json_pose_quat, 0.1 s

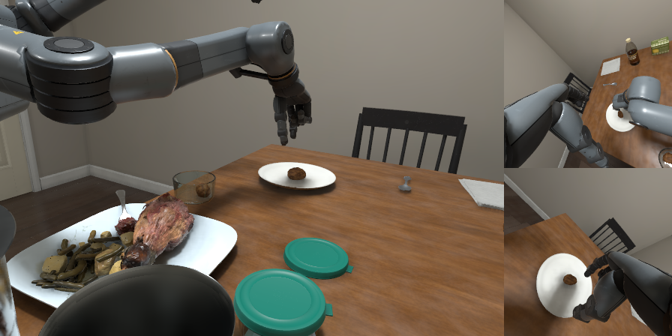R 729 -156 134, 10 -10 -99, 72 69 0, 39, tips 17 8 124, 27 84 125, 6 44 75, -13 40 67. L 602 -74 433, 0 0 -100, -100 0 0, 96, tips 17 13 122, 29 -106 123, 6 -107 125, -18 -107 121. Camera 422 -839 294, 29 91 -31, 96 -29 4
{"right": {"position": [0.729, -0.156, 0.134], "rotation": [0.068, 0.390, 0.918, -0.028], "gripper": 0.039, "thumb": [0.017, 0.008, 0.124], "index": [0.027, 0.084, 0.125], "middle": [0.006, 0.044, 0.075], "ring": [-0.013, 0.040, 0.067]}, "left": {"position": [0.602, -0.074, 0.433], "rotation": [0.000, -0.707, 0.707, 0.000], "gripper": 0.096, "thumb": [0.017, 0.013, 0.122], "index": [0.029, -0.106, 0.123], "middle": [0.006, -0.107, 0.125], "ring": [-0.018, -0.107, 0.121]}}

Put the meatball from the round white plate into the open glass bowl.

{"right": {"position": [0.765, -0.126, 0.115], "rotation": [0.079, 0.353, 0.932, -0.027], "index": [0.027, 0.085, 0.125], "middle": [0.006, 0.043, 0.075]}, "left": {"position": [0.602, -0.073, 0.433]}}
